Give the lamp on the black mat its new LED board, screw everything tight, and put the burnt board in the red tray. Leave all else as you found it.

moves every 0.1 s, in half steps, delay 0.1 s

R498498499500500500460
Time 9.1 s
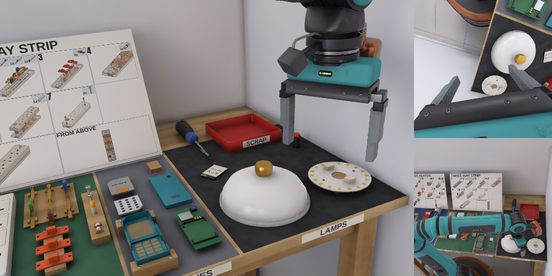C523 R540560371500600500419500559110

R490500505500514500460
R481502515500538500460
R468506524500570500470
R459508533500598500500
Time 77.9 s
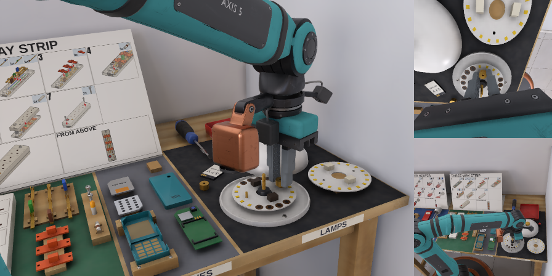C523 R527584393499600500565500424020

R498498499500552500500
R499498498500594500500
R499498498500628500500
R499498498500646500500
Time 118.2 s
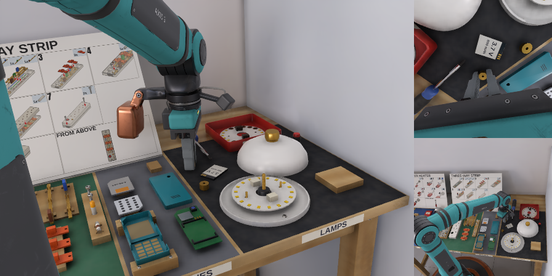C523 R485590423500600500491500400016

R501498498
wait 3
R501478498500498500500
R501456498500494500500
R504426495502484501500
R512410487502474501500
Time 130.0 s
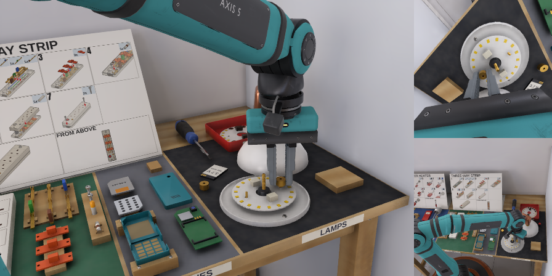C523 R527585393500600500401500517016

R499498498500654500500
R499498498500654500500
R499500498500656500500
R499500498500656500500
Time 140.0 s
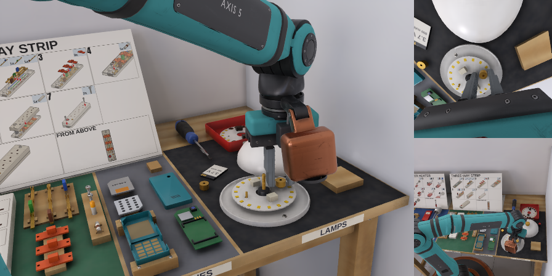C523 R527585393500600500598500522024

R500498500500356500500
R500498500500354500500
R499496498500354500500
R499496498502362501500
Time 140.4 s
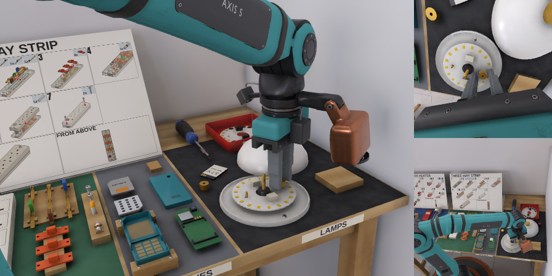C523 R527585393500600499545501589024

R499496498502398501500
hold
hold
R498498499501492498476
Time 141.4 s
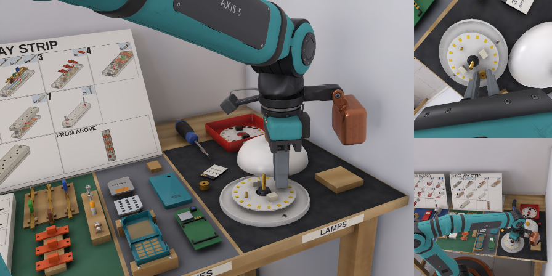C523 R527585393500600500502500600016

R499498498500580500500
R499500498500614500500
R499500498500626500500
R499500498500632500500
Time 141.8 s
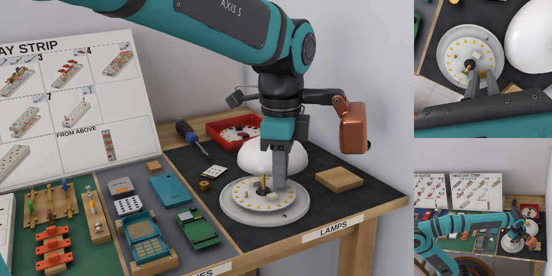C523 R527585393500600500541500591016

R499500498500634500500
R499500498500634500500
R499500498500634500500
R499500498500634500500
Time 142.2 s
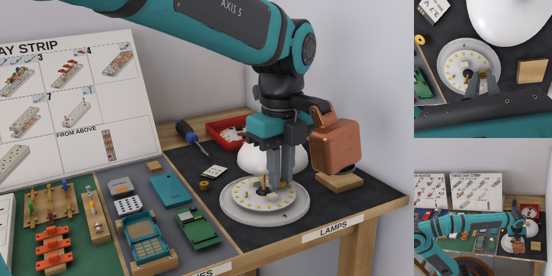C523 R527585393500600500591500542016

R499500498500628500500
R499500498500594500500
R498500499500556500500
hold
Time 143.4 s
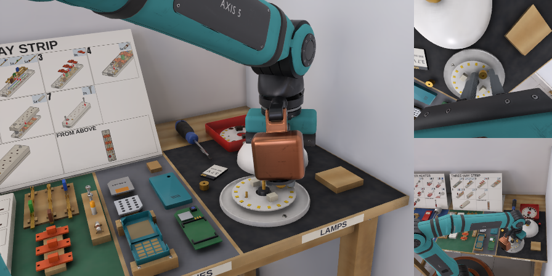C523 R527585393500600500597500476026

hold
hold
hold
R498482499500492500504
R498466499500480500500
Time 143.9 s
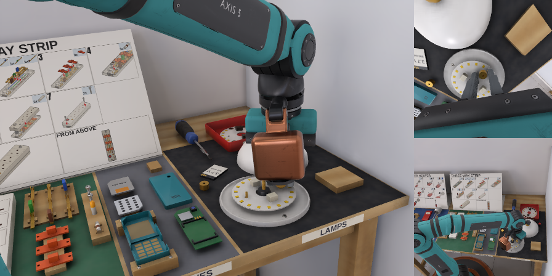C523 R527585392500600500597500476027

R498452499500446500500
R496448501500410500500
R484456504500380500500
R469468505500364500500
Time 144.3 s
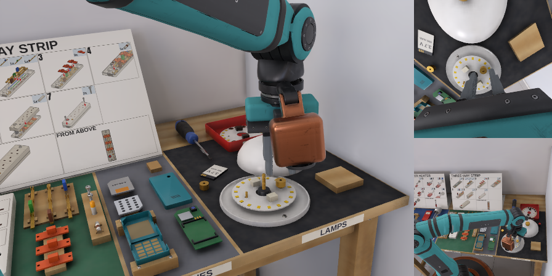C523 R527579393500600500600500506027

R449482510500358500500
R433490515500354500500
R419496517500354500500
R415496518500352500500
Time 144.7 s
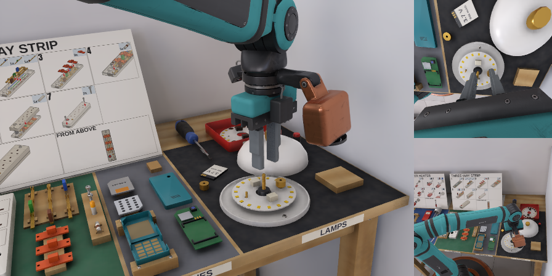C523 R517576395500600499560500580027

R413498518499352502500
R413498518499352502500
R415500518501354502500
R418504517502354501500
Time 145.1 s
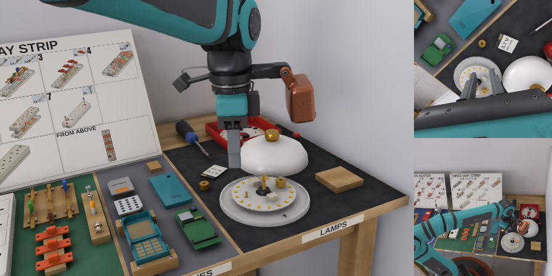C523 R504576398500600499485501599027

R428518516502354501500
R440532513502358501500
R460542509499378502500
R478542504499406502500
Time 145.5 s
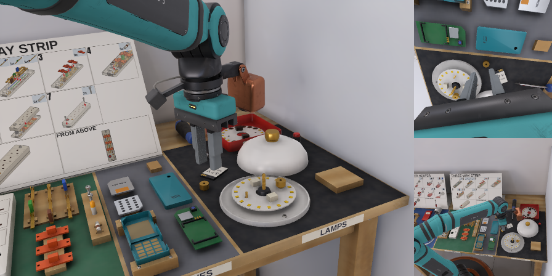C523 R495579400501600500426501567027

R489532501499440502500
R496518499502468501500
R498508499502486501500
R499500498
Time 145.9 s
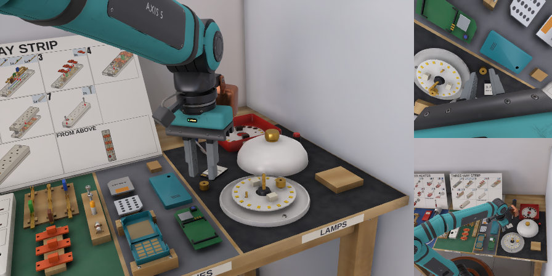C523 R493584401500600500408501539027

hold
hold
hold
R500510500
R500524500
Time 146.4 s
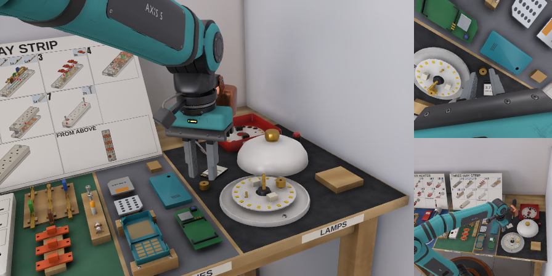C523 R493584400500600500407500538027

R500532500
R499532498
R499522498
hold
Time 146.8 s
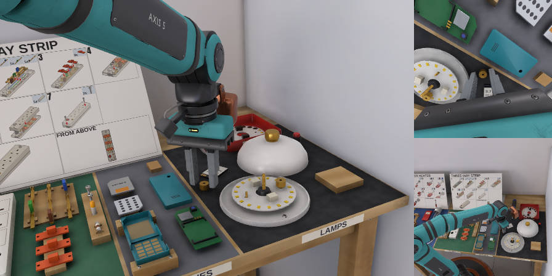C523 R493589401500600500407500538027

hold
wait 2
R501498498500500500472
hold
hold
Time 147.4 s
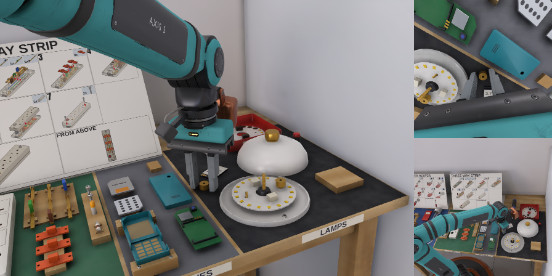C523 R493590401500600500407500538027

hold
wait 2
R498486499500496500500
R498472499500486500500
R498460499500456500500
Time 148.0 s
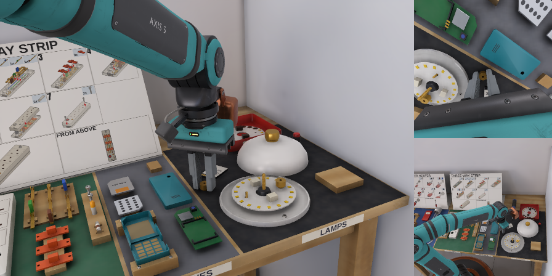C523 R493590401500600500407500538016

R501454496500420500500
R506454494500388500500
R512456489500370500500
R520466483500362500500
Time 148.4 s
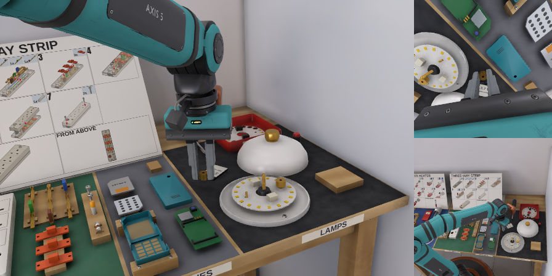C523 R493583400500600500400500504016

R526476477500358500500
R534486471500360500500
R538492465500362500500
R542496465500364500500
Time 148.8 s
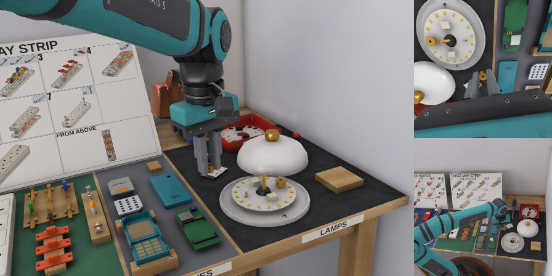C523 R497579398500600500424501435016

R543498463498364499500
R545498463498364499500
R545498463498364499500
R542498465500366500500
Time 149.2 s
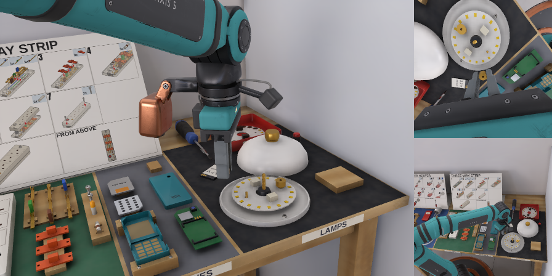C523 R503579392500600501487500401016

R537500467501370498500
R529504473501386498500
R520510481499418498500
R512512489499450498500
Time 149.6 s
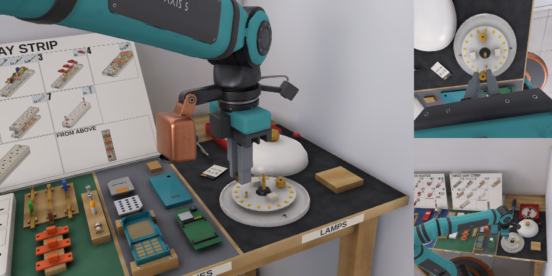C523 R510579387499600501554501416016

R506510494
hold
hold
hold
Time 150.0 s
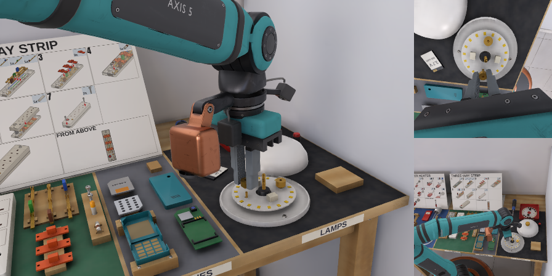C523 R511581386500600500571500429016

hold
R498504499
R498510499
R498516499
R499518498
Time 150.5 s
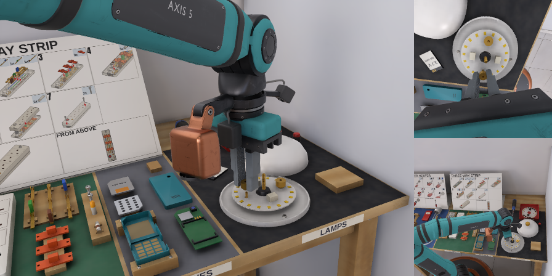C523 R511582386500600500571500430016

R501516498
R501514498500508500500
R500510500500546500500
R499504498499592502500
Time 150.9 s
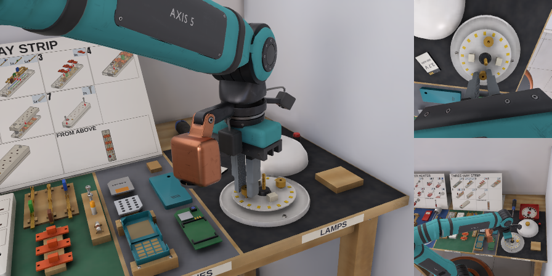C523 R511585386500600500569500428016

R499502498500628500500
R499502498500646500500
R499502498500652500500
R499502498502656501500
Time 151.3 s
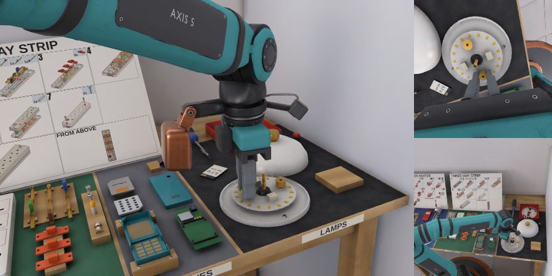C523 R511585386500600500512500401016

R499502498502656501500
R499502498500656500500
R499502498500656500500
R499502498500656500500
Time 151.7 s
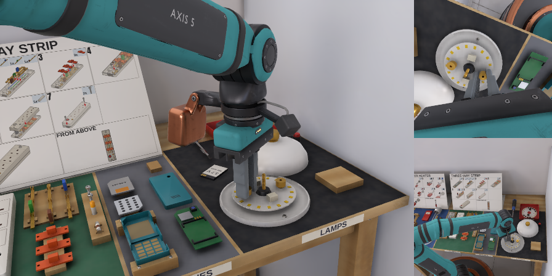C523 R511585386500600500435500424016

R498502499500656500500
R498502499500656500500
R498502499500656500500
R498502499501656498500
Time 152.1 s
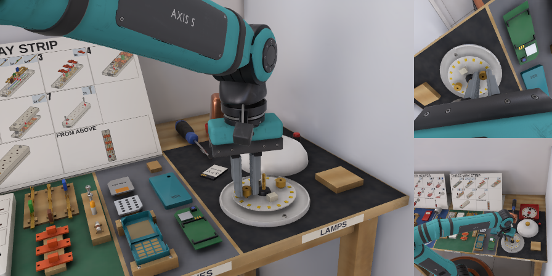C523 R511585386500600500400500497016

R498502499501656498500
R498502499501656498500
R498502499500656500500
R498500499500656500500
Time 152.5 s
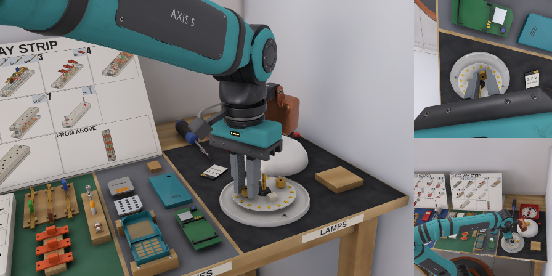C523 R511585386500600500431500572016

R498500499500656500500
R498500499500656500500
R498500499500656500500
R498500499500656500500
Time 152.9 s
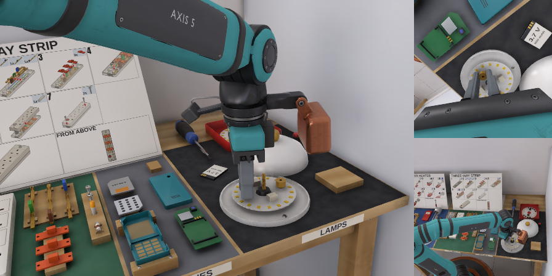C523 R511585386500600500507500600016

R498500499500656500500
R498500499500656500500
R498500499500656500500
R498500499500656500500
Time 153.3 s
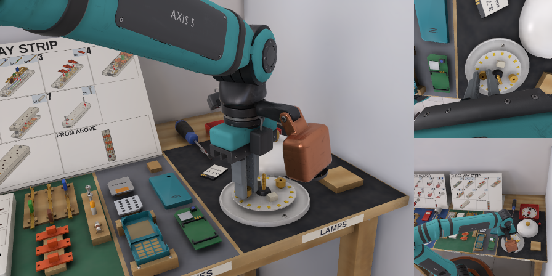C523 R511585386500600500579500562016

R499498498500658500500
R499498498500650500500
R499498498500610500500
R499498498499564502500
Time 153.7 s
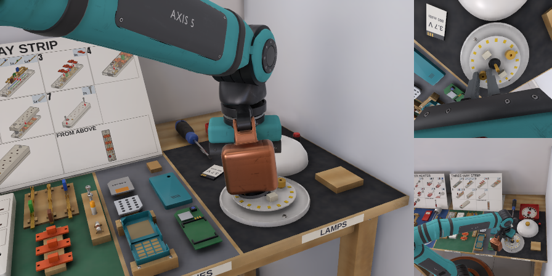C523 R511585386500600500599500484016

hold
hold
hold
hold
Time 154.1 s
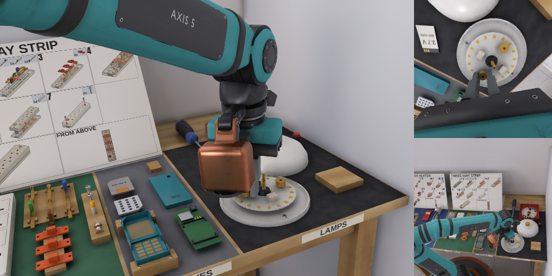C523 R511585386500600500594500466016

R498498499500498500510
R498498499500488500508
R498498499500448500500
R499498498500406500500
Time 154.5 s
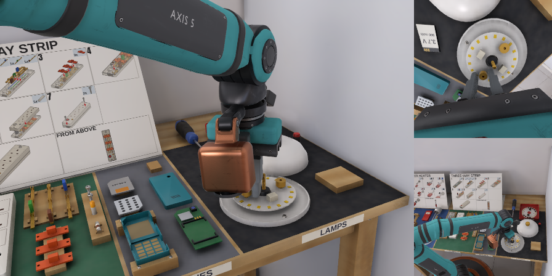C523 R511585386500600500595500468024

R499498498500372500500
R499498498500354500500
R500498500500348500500
R500498500500346500500
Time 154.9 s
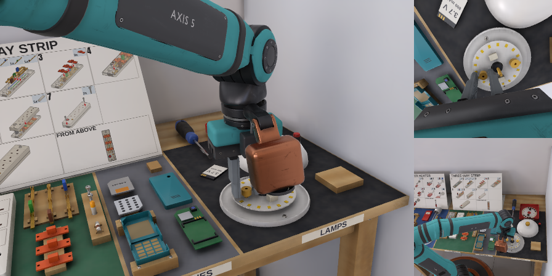C523 R511585386500600500594500533024

R500498500500346500500
R499496498500346500500
R499496498501346498500
R499498498501346498500
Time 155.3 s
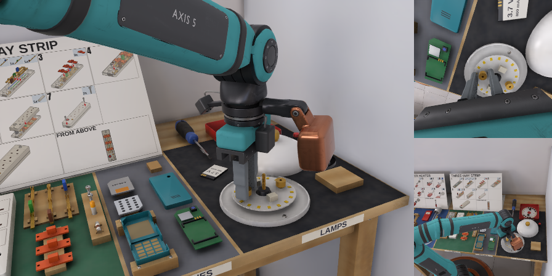C523 R511585386499600499539501592024

R499498498502346501500
R499498498500346500500
R499498498500346500500
R498498499502346501500
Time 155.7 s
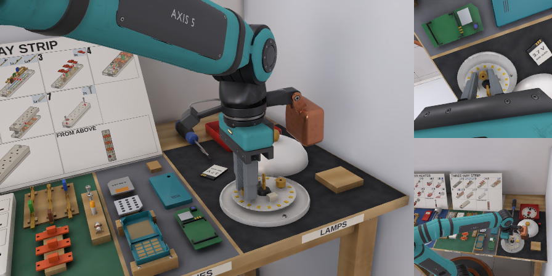C523 R511585386500600499458501591024

R500498500502346501500
R500498500502346501500
R501496498500346500500
R499496498500346500500
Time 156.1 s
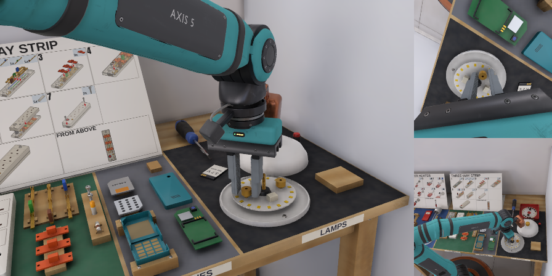C523 R511585386500600500405500530024

R499496498500346500500
R499498498500346500500
R500498500500346500500
R500498500500344500500
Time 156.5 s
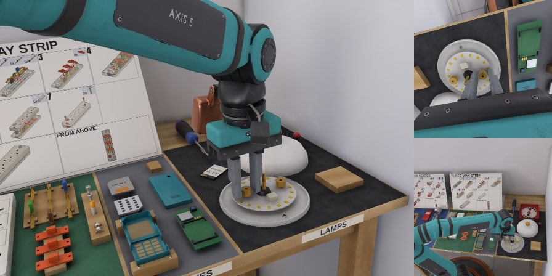C523 R511585386501600500413501450024

R500498500500344500500
R499498498500346500500
R499498498500346500500
R499498498498346499500
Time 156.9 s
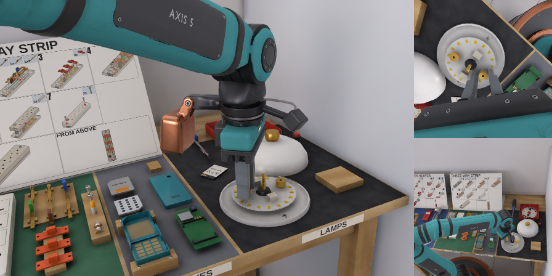C523 R511585386500600501489501401024

R498498499498346499500
R498498499498354499500
R498498499500392500500
R501498498500436500500
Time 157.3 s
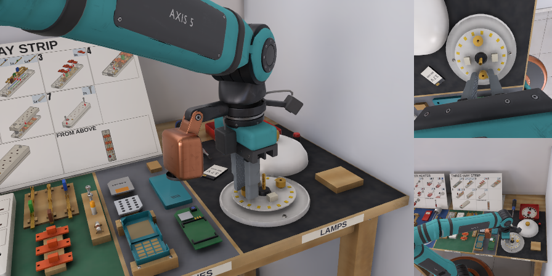C523 R511585386500600500557500418024

hold
R501498498500492500476
hold
hold
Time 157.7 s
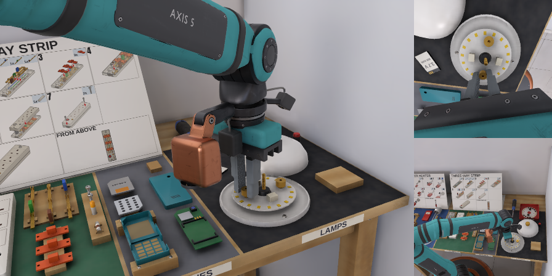C523 R511585386500600500571500430017

hold
R498498499500508500500
R498498499500546500500
R498498499500592500500
R498498499500628500500
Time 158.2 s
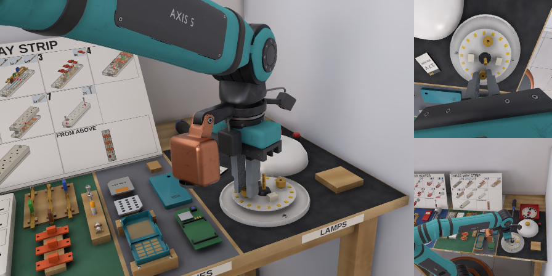C523 R511585386500600500567500426016

R498498499500646500500
R498498499500650500500
R499498498500654500500
R499498498502654501500
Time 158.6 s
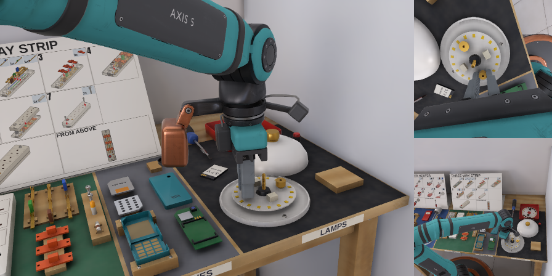C523 R511585386500600500501500400016

R499498498502654501500
R499498498500654500500
R499498498500654500500
R499498498500656500500
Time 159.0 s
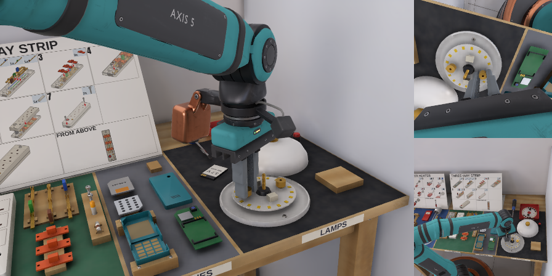C523 R511585386500600500427500432016

R499498498500656500500
R499498498500656500500
R499498498500654500500
R499498498501654498500
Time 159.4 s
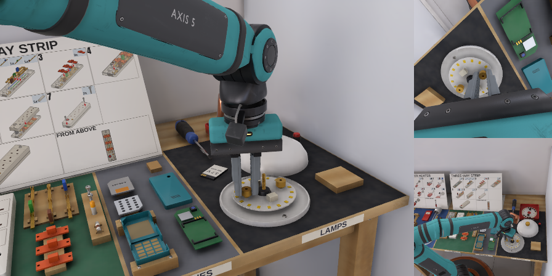C523 R511585386500600500400500509016

R499498498500654500500
R499498498498656499500
R499498498498656499500
R499498498498654499500
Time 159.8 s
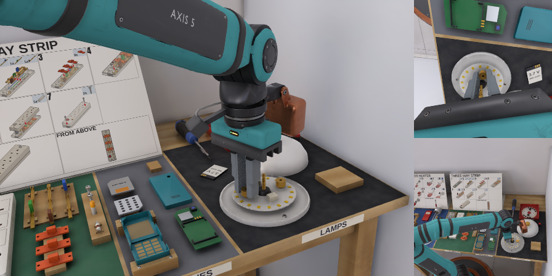C523 R511585386500600500439500580016

R499498498500654500500
R499498498500654500500
R498498499500656500500
R498498499500656500500
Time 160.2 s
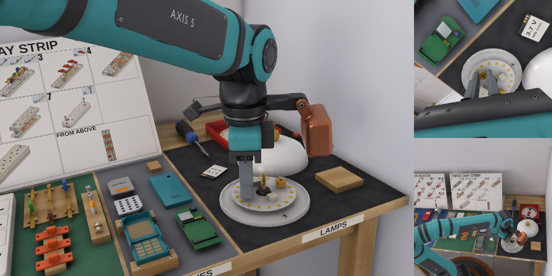C523 R511585386500600500518500598016

R498498499500656500500
R498498499499654502500
R498498499500654500500
R498498499500654500500
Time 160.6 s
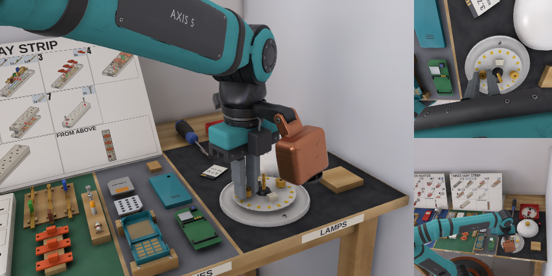C523 R511585386500600500585500552016

R498498499500648500500
R498498499500608500500
R498498499500564500500
hold
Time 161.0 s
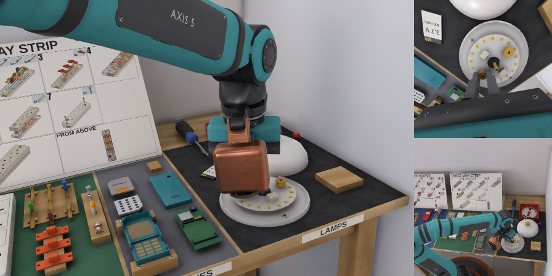C523 R511585386500600500597500477016

hold
hold
hold
R498498499502496501510
